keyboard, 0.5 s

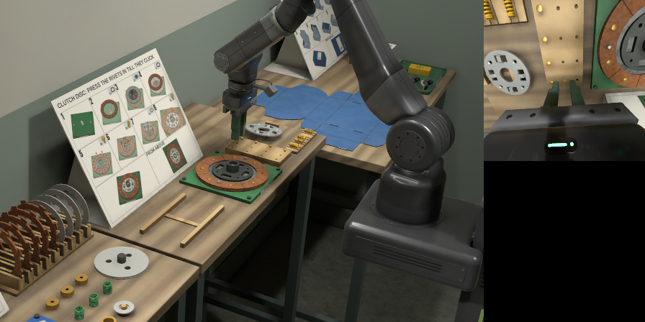R 54 895 1932, 0 100 0, -43 0 -90, 21. Base. Camera 939, 3 45 89, 100 -7 0

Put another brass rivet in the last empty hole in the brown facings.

> d1 f5
